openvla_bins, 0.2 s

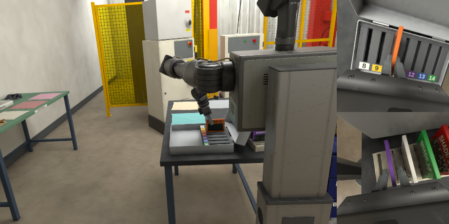R 547 116 1431, -52 82 22, -7 -30 95, 28. L 264 65 1573, 40 88 27, -3 31 -95, 9. Base. Camera 662, -6 -95 -31

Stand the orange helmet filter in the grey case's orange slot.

128 128 128 128 128 128 64 128 131 129 128 128 128 13 128 128 128
